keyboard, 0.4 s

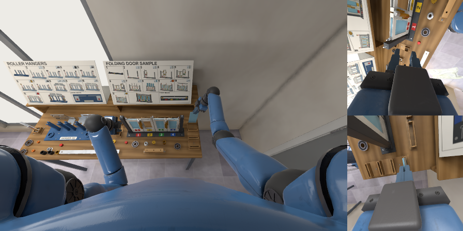R 161 777 517, -36 93 -1, -1 1 100, 3. L -324 663 335, 0 92 39, 1 39 -92, 30. Base. Head 0 58. Camera 956, 0 85 53, 100 0 0

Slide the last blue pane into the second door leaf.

R> a4 r37 q1 x3
